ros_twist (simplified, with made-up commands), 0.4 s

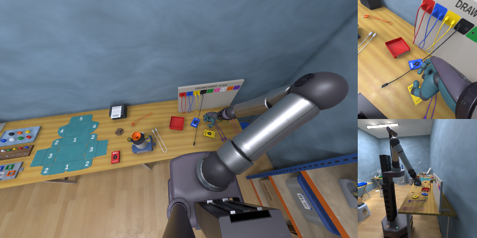R 392 -93 150, -27 25 -93, 93 31 -19, 10, tips 18 29 106, 17 65 108, 6 43 74, -10 40 66, -21 39 60. Base. Camera 9 145 901, 51 -5 -86, -10 -99 0

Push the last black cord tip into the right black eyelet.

twist: {linear: {x: -0.068, y: 0.102, z: -0.111}, angular: {x: 0.16, y: -0.22, z: 1.13}}
gripper: {position: 0.010}
thumb: {thumb_x: 0.000, thumb_y: 0.000, thumb_z: 0.000}
index: {index_x: 0.000, index_y: 0.000, index_z: 0.000}
middle: {middle_x: 0.000, middle_y: 0.000, middle_z: 0.000}
ring: {ring_x: 0.000, ring_y: 0.000, ring_z: 0.000}
little: {little_x: 0.000, little_y: 0.000, little_z: 0.000}
cmd_vel: {linear: {x: 0.000, y: 0.000}, angular: {z: 0.000}}
